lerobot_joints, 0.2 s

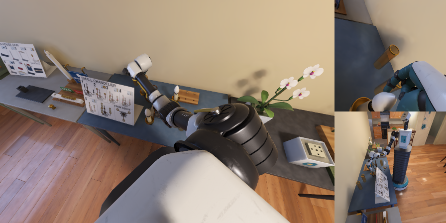R joints 35 12 74 3 -73 11, 615 -352 985, 0 0 -100, 96 -26 0, 15, tips 8 25 125, 22 65 126, 6 45 69, -10 41 63, -21 40 57. Torso joints 458. Base. Head -44 57. Camera 42 -53 1547, 39 -37 -84, -70 -72 0
{"j1.pos": 35.0, "j2.pos": 12.2, "j3.pos": 73.8, "j4.pos": 3.0, "j5.pos": -72.9, "j6.pos": 11.4, "grip.pos": 15, "thumb_x.pos": 8.0, "thumb_y.pos": 25.2, "thumb_z.pos": 124.7, "index_x.pos": 22.2, "index_y.pos": 64.9, "index_z.pos": 125.5, "middle_x.pos": 6.0, "middle_y.pos": 44.7, "middle_z.pos": 69.5, "ring_x.pos": -10.0, "ring_y.pos": 40.8, "ring_z.pos": 62.7, "little_x.pos": -21.2, "little_y.pos": 40.1, "little_z.pos": 56.8, "t1.pos": 458.2, "forward.pos": 0.0, "left.pos": 0.0, "turn_left.pos": 0.0, "pan.pos": -44.3, "tilt.pos": 57.3}

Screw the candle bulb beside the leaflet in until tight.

{"j1.pos": 35.0, "j2.pos": 12.0, "j3.pos": 73.8, "j4.pos": 2.9, "j5.pos": -73.0, "j6.pos": 11.5, "grip.pos": 1, "thumb_x.pos": 20.0, "thumb_y.pos": 39.2, "thumb_z.pos": 120.7, "index_x.pos": 17.2, "index_y.pos": 52.9, "index_z.pos": 121.5, "middle_x.pos": 6.0, "middle_y.pos": 44.8, "middle_z.pos": 68.8, "ring_x.pos": -10.0, "ring_y.pos": 40.8, "ring_z.pos": 62.9, "little_x.pos": -21.5, "little_y.pos": 40.1, "little_z.pos": 55.9, "t1.pos": 458.2, "forward.pos": 0.0, "left.pos": 0.0, "turn_left.pos": 0.0, "pan.pos": -44.3, "tilt.pos": 57.3}
